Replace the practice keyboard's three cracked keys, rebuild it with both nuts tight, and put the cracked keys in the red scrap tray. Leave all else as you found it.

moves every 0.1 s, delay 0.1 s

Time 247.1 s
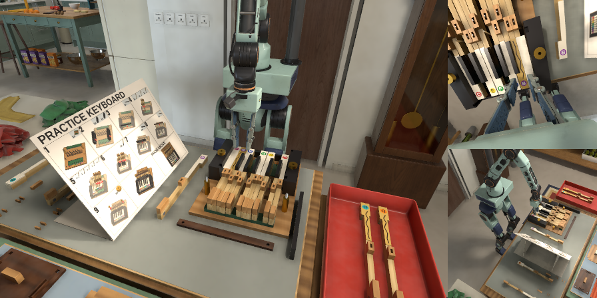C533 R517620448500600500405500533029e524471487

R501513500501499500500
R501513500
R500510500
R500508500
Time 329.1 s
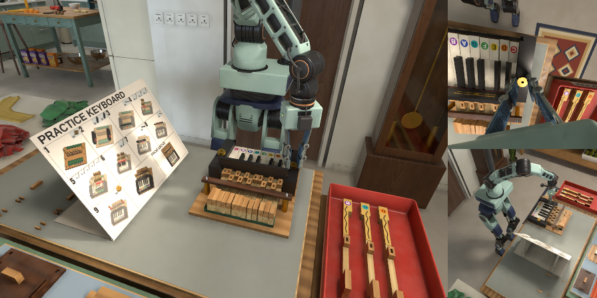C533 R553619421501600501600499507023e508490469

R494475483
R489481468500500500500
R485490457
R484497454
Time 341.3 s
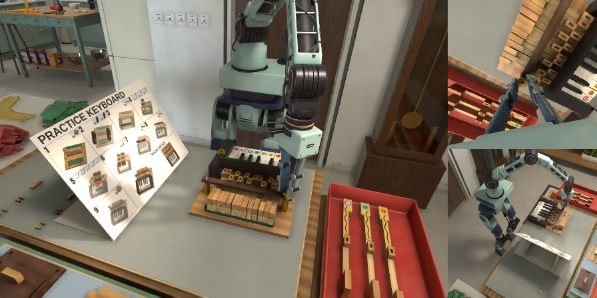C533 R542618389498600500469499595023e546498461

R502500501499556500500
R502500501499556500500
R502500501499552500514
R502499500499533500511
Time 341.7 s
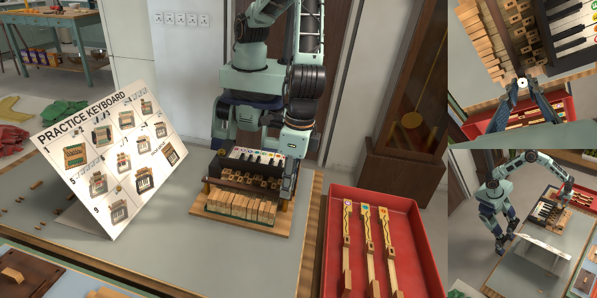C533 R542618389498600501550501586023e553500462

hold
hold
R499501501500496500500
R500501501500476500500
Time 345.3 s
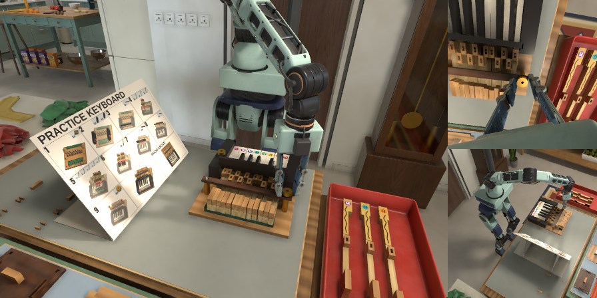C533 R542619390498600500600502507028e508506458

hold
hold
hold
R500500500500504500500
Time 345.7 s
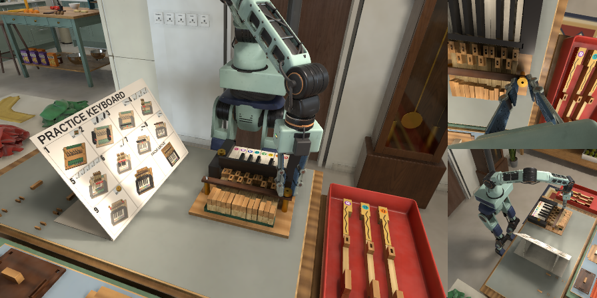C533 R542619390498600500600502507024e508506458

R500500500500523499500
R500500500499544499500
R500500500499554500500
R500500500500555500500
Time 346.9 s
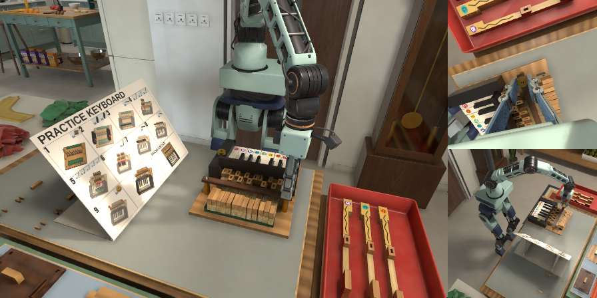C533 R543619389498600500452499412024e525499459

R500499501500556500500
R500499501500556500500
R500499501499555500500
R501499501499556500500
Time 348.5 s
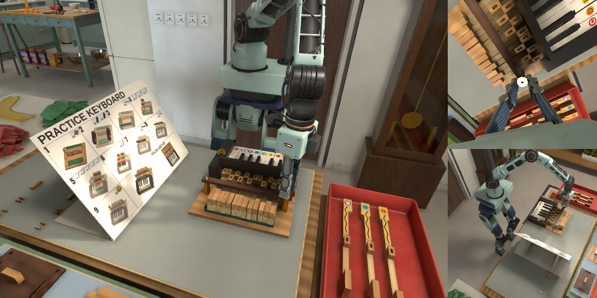C533 R543618389498600500565501576032e555501462

R500501501
R500501501500496500500
R500500500500476500500
R500500500501455500500
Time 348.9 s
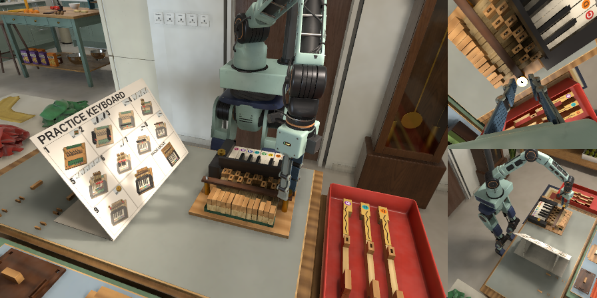C533 R543618389498600500554501584034e554500462

R500500500501446500500
R500500500501444500500
R500500500501445501500
R500500500500444500500
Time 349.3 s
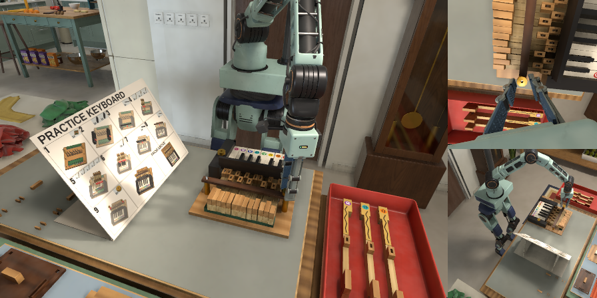C533 R543618389498600500484499599034e549499462

R500500500501444500500
R499499500501445500500
R500500500501445500500
R500500500501444500500
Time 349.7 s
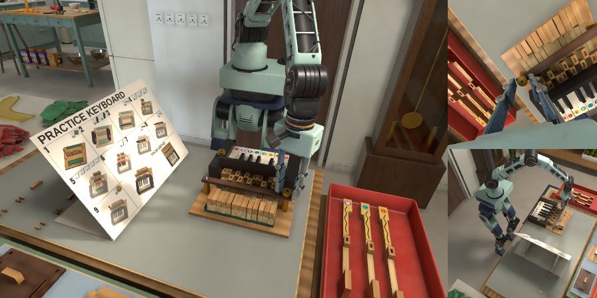C533 R543618389498600500416498554034e541498461

R500500500501445500500
R500500500501444500500
R500500500501444501500
R500500500500445501500
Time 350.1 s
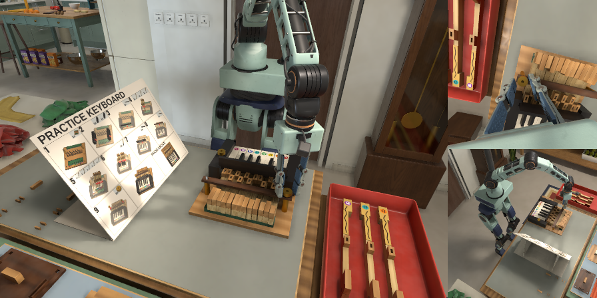C533 R542618389497600500407498462034e532498460

R501500500501444500500
R500500500501444500500
R500500500501444500500
R500500501501445500500
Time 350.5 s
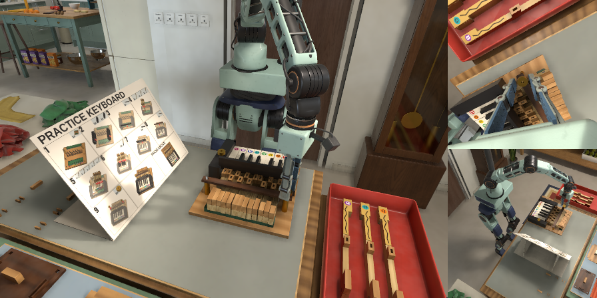C533 R543619390498600500467499406034e524499459

R500500500501444500500
R500501500500444500500
R500501500500445500500
R500500501501445501500
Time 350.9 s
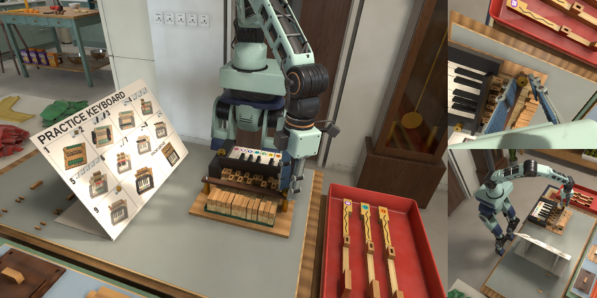C533 R543619390498600500539500408034e518501459

R499500500501444501500
R500500499500444500500
R500500500500444500500
R500500500501448501500
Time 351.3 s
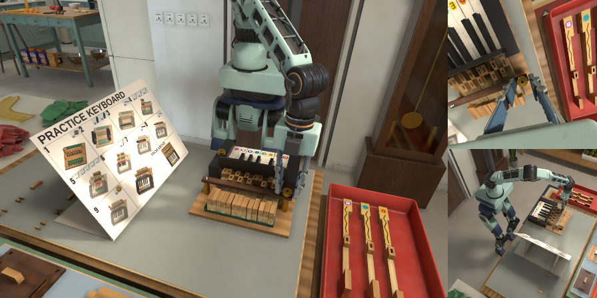C533 R542619390498600500598502478034e510505458

R500500500501468500500
R500501500500488500500
hold
hold
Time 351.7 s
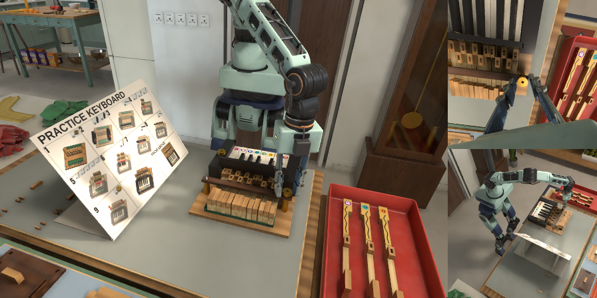C533 R542619390497600500600503508034e508506458

R500499500500501500477
hold
R500500500
hold
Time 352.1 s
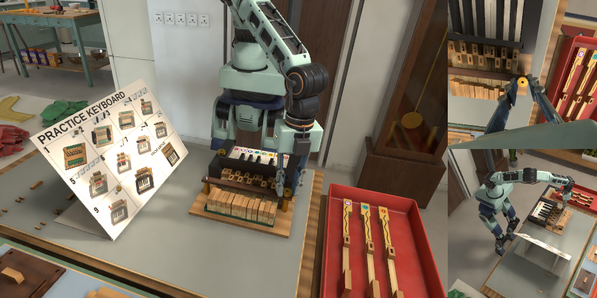C533 R542619390497600500600503507025e508506458

hold
hold
R500500500500504500500
R500500500500523499500
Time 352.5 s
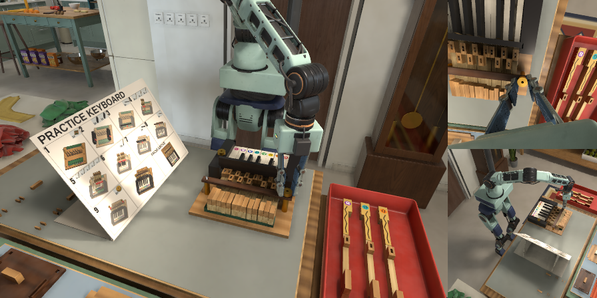C533 R542619390498600500600502505024e508506458

R500500500499544499500
R500500500499554500500
R500500500500556500500
R500500500500557500500
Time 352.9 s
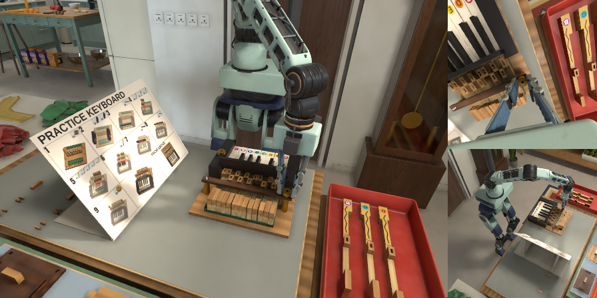C533 R542619390498600500576501435023e514503458

R500500500499555500500
R500500500499556500500
R500500500499556500500
R500500500499556500500
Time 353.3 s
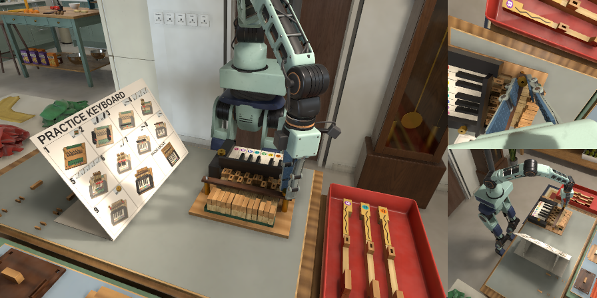C533 R543619389498600500514501401023e520501459

R500500501499557500500
R500500501499556500500
R500500501499556500500
R500500501499556500500
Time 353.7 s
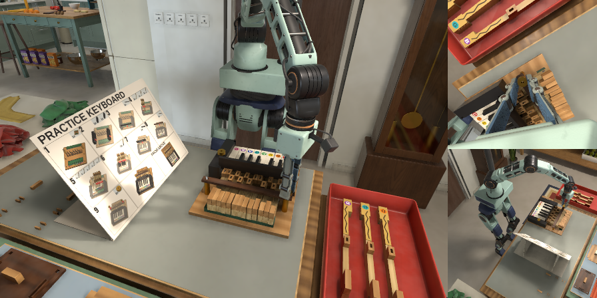C533 R543619389498600500427499432023e529498459

R500500501499555500500
R500500501499556500500
R500500501499557500500
R501500501499556500500
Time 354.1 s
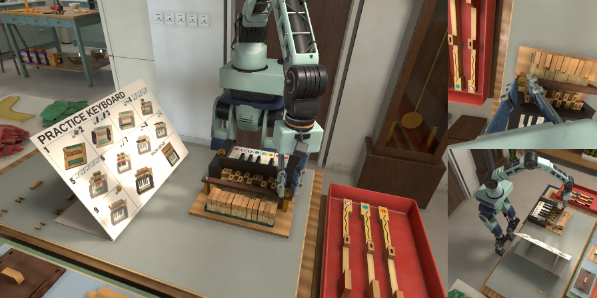C533 R542619389498600500401498510023e536498460

R501500501499555500500
R501500501499555500500
R501500501499555500500
R501500501499555500500
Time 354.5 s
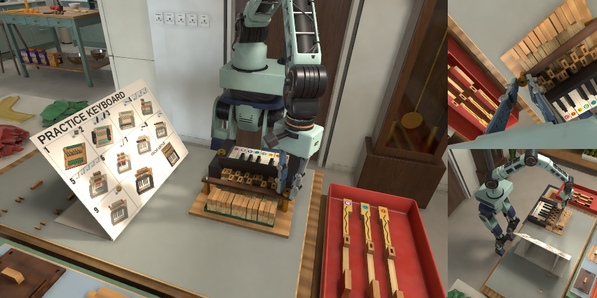C533 R542618389498600500441499581023e544498461

R501500501499556499500
R501500501499556499500
R501500501499555500500
R501500500499556500500
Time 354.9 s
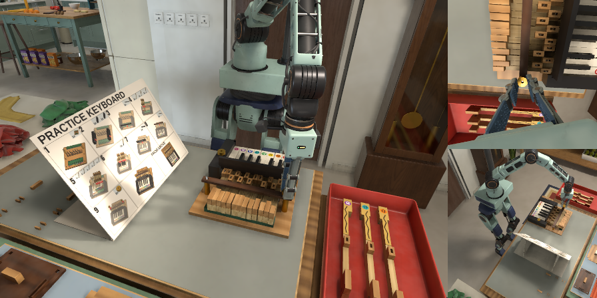C533 R542618389498600500511500599023e549499462

R501500500499552500514
R501500500499533501511
R500500500499512501500
hold
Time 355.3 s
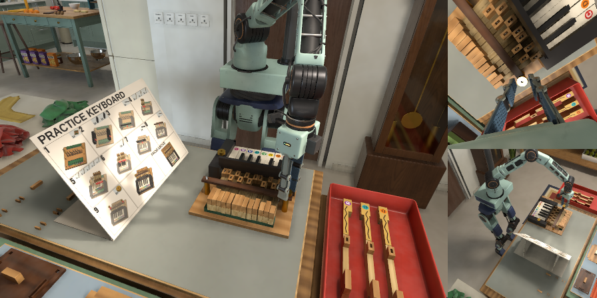C533 R543618389498600500566501575034e556501462

R499500500500496500500
R500500500500476500500
R500500500501455500500
R500500500501446500500
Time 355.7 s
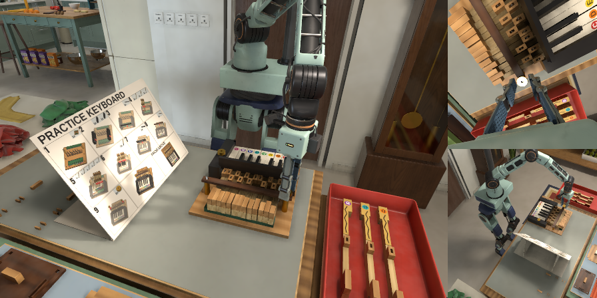C533 R543618389498600500546501589034e554501462

R500500500501444500500
R500500500501444500500
R500500500501444500500
R500500500500444500500
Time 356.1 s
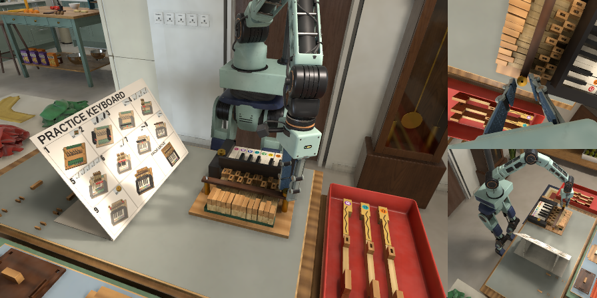C533 R543619389498600500455499589034e545498461

R500500500500444500500
R500500500501445501500
R500500500501445501500
R500500500501444500500
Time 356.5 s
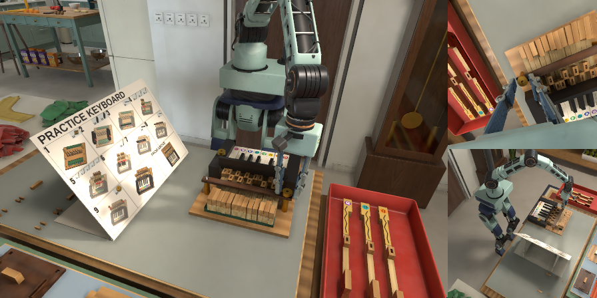C533 R543619389497600500403497525034e538497461

R500500500501444500500
R500500500501444500500
R500500500501445500500
R500500500501445500500
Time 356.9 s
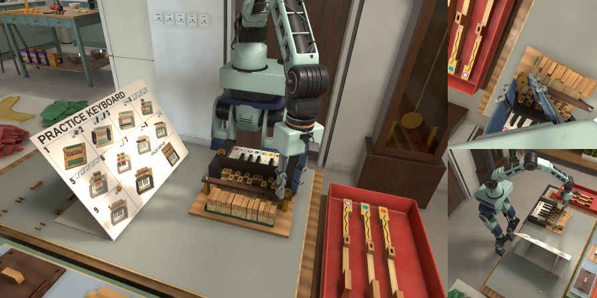C533 R543619389498600500412498452034e532498460

R500500500501444501500
R500500500500444501500
R500500501501444500500
R500501501501444500500
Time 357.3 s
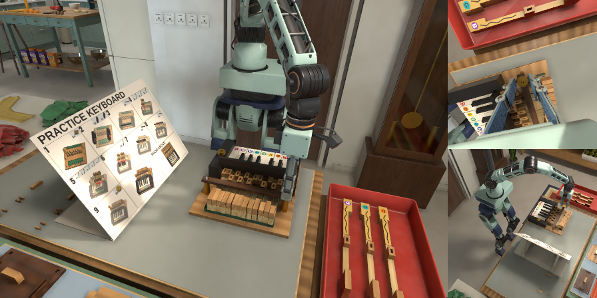C533 R543619390498600500477499403034e524499459

R500501500501444500500
R500500500501445500500
R500500500500445501500
R500500500500444501500
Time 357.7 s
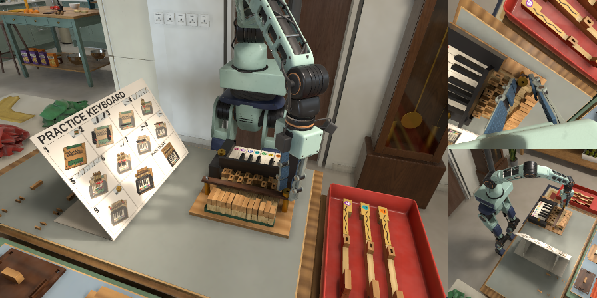C533 R542619390498600500557501418034e517502458

R500500500501444500500
R499500500501445500500
R499501500500448500500
R500500500500467500500
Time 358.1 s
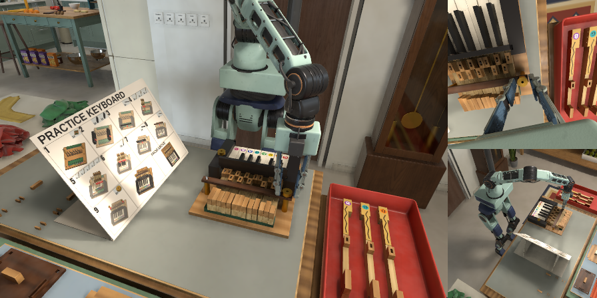C533 R542619390498600500599502487034e510505458

R501500500500488500500
hold
hold
R500500500500501500477
